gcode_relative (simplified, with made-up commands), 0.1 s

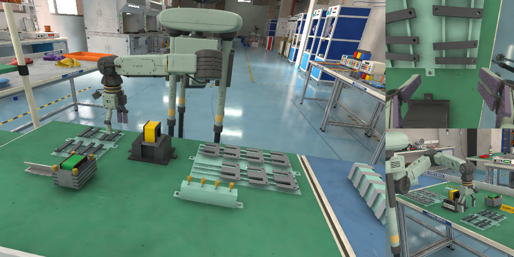R 539 -257 63, 0 1 -100, -100 -1 0, 104. Base. Camera 1325 186 466, -90 -14 -42, -18 98 6

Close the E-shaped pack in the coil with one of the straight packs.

G91 G1 X-1.8 Y-5.1 Z-4.7
